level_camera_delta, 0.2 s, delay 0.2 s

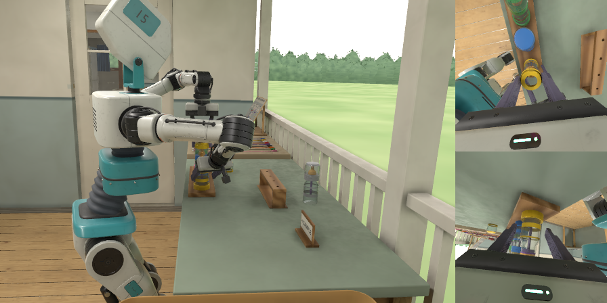R -88 416 1417, -32 58 75, -92 0 -39, 78. L -98 287 1439, 0 100 0, 100 0 4, 56. Base. Camera 493, 0 21 98, 100 -2 0

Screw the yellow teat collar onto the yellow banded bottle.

R491511521500501500500 L500500500500500500491
